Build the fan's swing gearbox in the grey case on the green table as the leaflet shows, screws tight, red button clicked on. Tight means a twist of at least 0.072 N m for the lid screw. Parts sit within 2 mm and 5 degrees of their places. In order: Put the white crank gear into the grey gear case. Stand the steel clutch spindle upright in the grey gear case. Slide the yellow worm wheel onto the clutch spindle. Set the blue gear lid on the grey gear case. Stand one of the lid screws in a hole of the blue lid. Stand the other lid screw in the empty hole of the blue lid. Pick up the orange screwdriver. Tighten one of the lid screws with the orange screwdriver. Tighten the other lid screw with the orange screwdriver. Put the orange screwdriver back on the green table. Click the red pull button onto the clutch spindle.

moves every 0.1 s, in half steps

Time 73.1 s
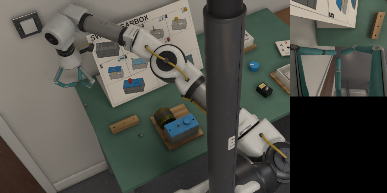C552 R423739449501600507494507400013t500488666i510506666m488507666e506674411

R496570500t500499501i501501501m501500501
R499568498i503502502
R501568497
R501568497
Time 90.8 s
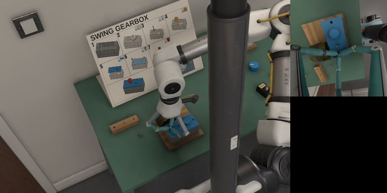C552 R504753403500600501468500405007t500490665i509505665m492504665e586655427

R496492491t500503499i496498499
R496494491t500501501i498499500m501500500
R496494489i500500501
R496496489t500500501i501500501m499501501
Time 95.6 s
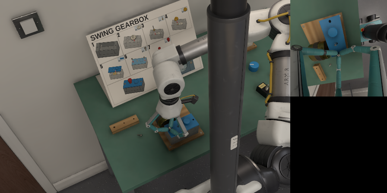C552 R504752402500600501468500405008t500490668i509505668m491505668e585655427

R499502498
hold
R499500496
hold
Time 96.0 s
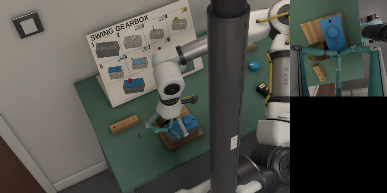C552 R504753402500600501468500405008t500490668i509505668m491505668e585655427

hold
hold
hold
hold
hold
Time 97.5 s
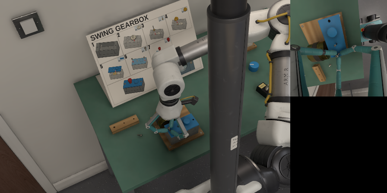C552 R504753402500600501468501405012t500487666i510506667m489506667e585655427

hold
hold
R499500498
hold
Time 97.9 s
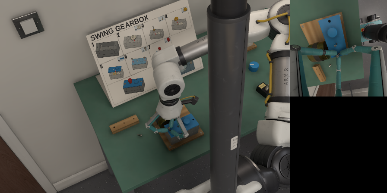C552 R504753402500600501468501405012t500488667i510506667m489506667e585655427

R499498498t500498503
hold
R499498498
hold
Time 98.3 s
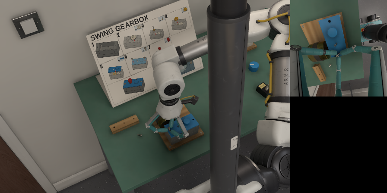C552 R504753402500600501468501405012t500488668i511506667m489506668e585655427

hold
hold
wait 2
R496498500t500501499i499499499m502499499
R494494502t500504498i496497498m504498498
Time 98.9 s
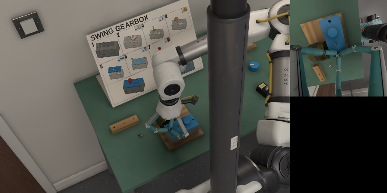C552 R504753402500600501468501405011t500488668i510506667m489506667e585655427

hold
hold
hold
hold
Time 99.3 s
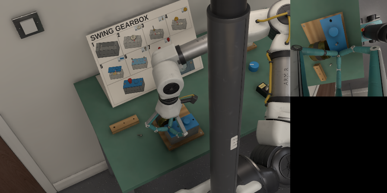C552 R503752403500600501468500405006t500491667i508504666m492505666e585655427

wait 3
Ri499500500
R499498496t500501500
R500498496
R500496494m501499500
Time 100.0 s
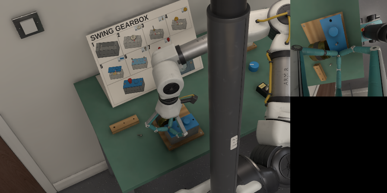C552 R503752403500600501468500405006t500491667i508505666m492505666e585655427

R502496493
R501494491m500499500
Rt500500501
R502496493i501500500
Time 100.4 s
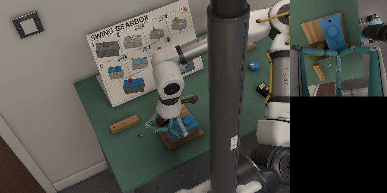C552 R504751402500600501468501405006t500491668i507505666m491505667e585655427

hold
Rt500500499i500500501m501500500
hold
R497498499
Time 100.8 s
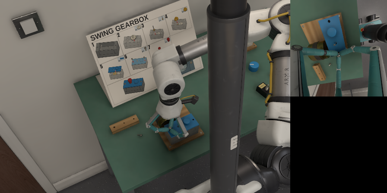C552 R504751402500600501468501405005t500491667i508505667m492505667e585654427

R498498501
hold
hold
R500500500i501500500
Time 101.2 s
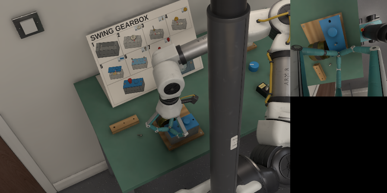C552 R504751402500600501468500405005t500491667i508505667m492505667e585655427

R499502498
R499504498
R499504498
R499504496e502498499
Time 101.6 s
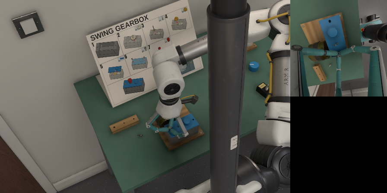C552 R504752402500600501468500405006t500491667i509505667m492505667e585655427

Rt500499501m499501501
hold
R499500498
hold
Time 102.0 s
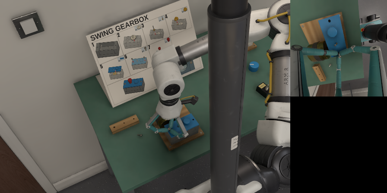C552 R504753402500600501468500405007t500490667i509505667m491505667e585654427

hold
hold
hold
hold
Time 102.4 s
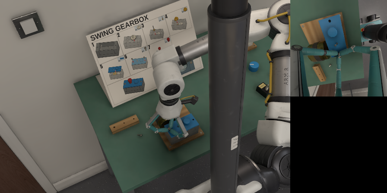C552 R504753402500600501468501405007t500490667i509505667m491505667e585654427

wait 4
R499498498t500499500
R499496498
R499494498
R501492497
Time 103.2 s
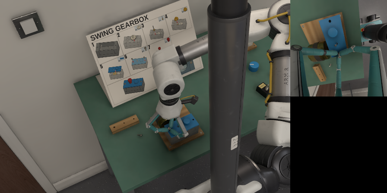C552 R504753403500600501468500405007t500489667i509505667m491505667e585654427

R501492497
R501492497
hold
hold
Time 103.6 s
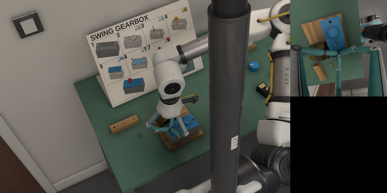C552 R504752403500600501468500405007t500489667i509505667m491505667e586654427

R499496496
hold
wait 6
R497498497
R494498496
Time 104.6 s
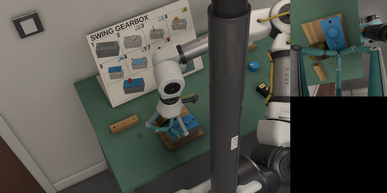C552 R504751402500600501468501405007t500489667i509505667m491505667e585654427

hold
R494498496
R496500495
hold
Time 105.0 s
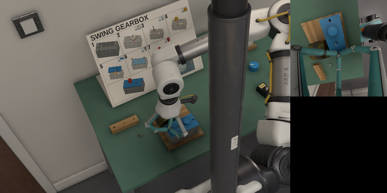C552 R503751402500600501468500405007t500489667i509505667m491505667e585654427

R499502496
R499504498
R502504499
hold
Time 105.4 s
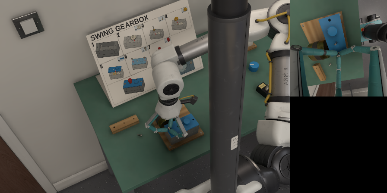C552 R503752402500600501468501405007t500489667i509505667m491505667e584654427

R502502499
R502500499
R502500499
hold
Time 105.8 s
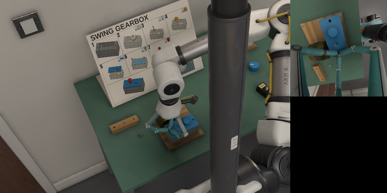C552 R504753403500600501468500405007t500489667i509505667m491505667e585654427

hold
R499500498
hold
hold
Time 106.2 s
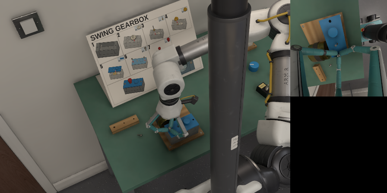C552 R504753403500600501468500405007t500490667i509505667m491505667e585654427

hold
Rt500500501
hold
hold
hold
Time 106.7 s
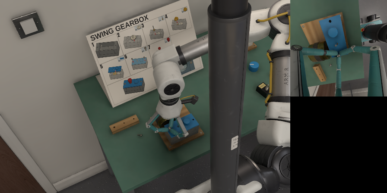C552 R504753403500600501468501405007t500490667i509505667m491505667e585654427

hold
Rt500499501i501501500m499500500
Rt500498501i502501500m498501500
R499500496t500497501
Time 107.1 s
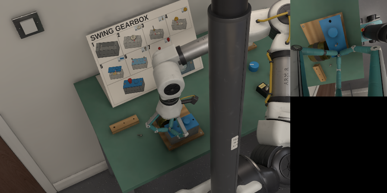C552 R504753403500600501468501405009t500490667i510505667m490506668e585654427

Ri501501500
Rt500497501
hold
Rt500497501
R499500496
R500500496
hold
hold
R499498496t500499501
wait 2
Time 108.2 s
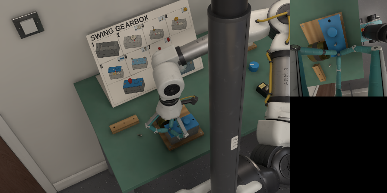C552 R504753402500600501468501405012t500487668i510506667m489506668e585654427

Rt500500501
R499500498
hold
hold
Rt500500501
hold
Rt500500501
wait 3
Rt500501500
hold
hold
Rt500497500i502501500m498501500
Rt500496500
Rt500495500i502501500
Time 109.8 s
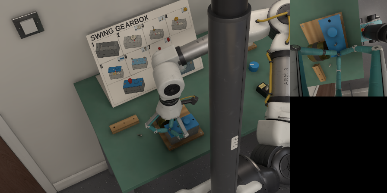C552 R504753402500600501468501405014t500487667i512507667m488507668e585654427

hold
Rt500498501
hold
R497484497
R493462498
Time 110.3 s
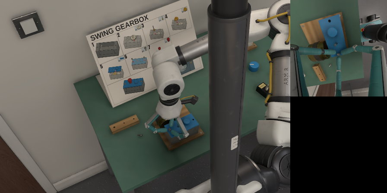C552 R504752402500600501468501405017t500484668i513507668m487507668e585654427

R490452497500486500500t500501500
R490460497500464500500
R489476498502436499500
R487490499502412499500e494522513
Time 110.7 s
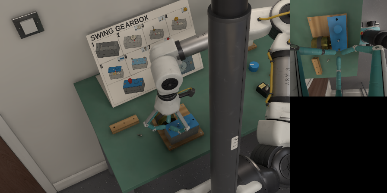C552 R502746402500600501489501401017t500485668i513507668m487507668e585654427

R485496500502394499500e488524513
R480500499502384499500
R478500500502380499500
R478502500502380499500
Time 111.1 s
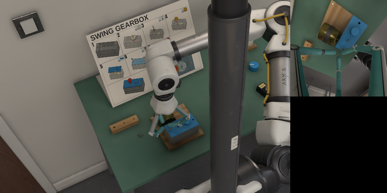C552 R499746403500600501550501413017t500485668i513507668m487507668e582657429

R478502500503380501500e492534518
R478504500503380501500e491532516
R478504500501378502500e491536516
R477504501501378502500e492540518
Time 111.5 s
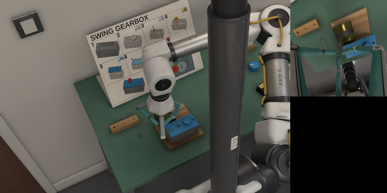C552 R496747403498600501593502463017t500485668i513507668m487507668e580662432

R477504501501378502500e492540518
R478504500501380502500e491534514
R478504500501380502500
R477504502501380502500
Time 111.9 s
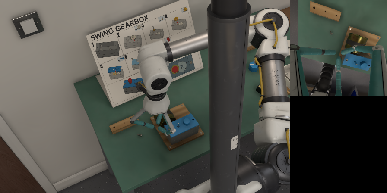C552 R492748403497600499596503529017t500485668i513507668m487507668e577668434

R477504502501378502500
R477502501499378503500e484538513
R477504501498378501500e481534512
R477504501498378501500e478534511
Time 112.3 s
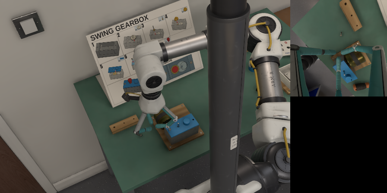C552 R489749404497600497557504582017t500485668i513507668m487507668e574673436

R477504501498378501500e476532509
R477504501498378501500e473530508
R477504501498380501500e471528507
R477506501498380501500e468528506
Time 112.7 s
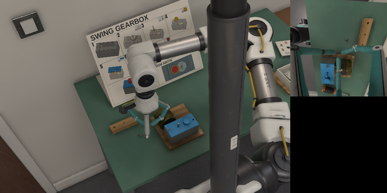C552 R485750404500600494493505600017t500485668i513507668m487507668e569678438

R478506500500380500500e468530506
R482508498499378498500e467524504
R482508498499380498500
R484510498499386498500
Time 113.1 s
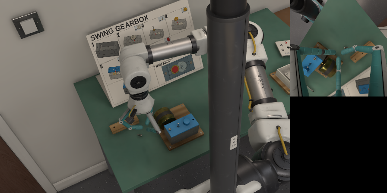C552 R483751405504600495433506574017t500485668i513507668m487507668e563682438

R484514498499404498500
R482520498499430498500
R485534500499456498500
R487548499500476500500
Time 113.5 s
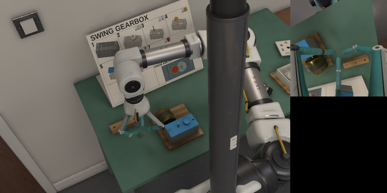C552 R480755405507600497410508544017t500485668i513507668m487507668e559685439

R491558499
R496558500e501526504
R497548499e503520503
R499532498e505514502
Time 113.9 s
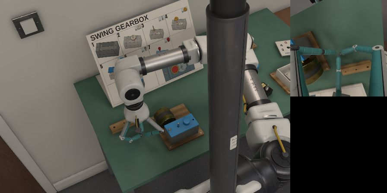C552 R479764405507600497409507541017t500485668i513507668m487507668e558689439

R499518496
hold
hold
hold
hold
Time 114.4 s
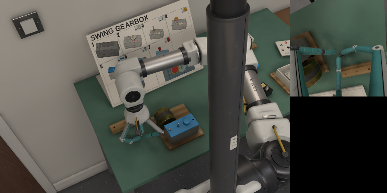C552 R479766405506600497409507541017t500485668i513507668m487507668e557690439

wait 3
R500504504
R499510509
R500516511
R501516508
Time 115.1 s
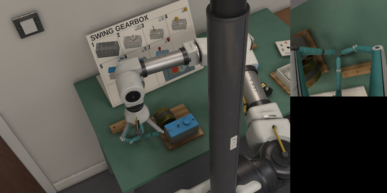C552 R479768407506600497409507541017t500485668i513507668m487507668e558691439

hold
R500504500
hold
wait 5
R499502496t500505500i496497500m504497500
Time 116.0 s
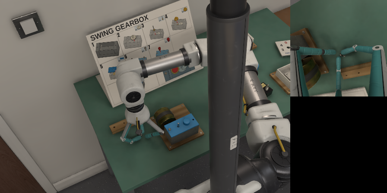C552 R480769407506600497409507541017t500485668i513507668m487507668e558692439

R499504496
R499504496501502497500t500505500i496498500m504498500
Rt500505500i495498500m505498500
Rt500505500i500501500m500501500
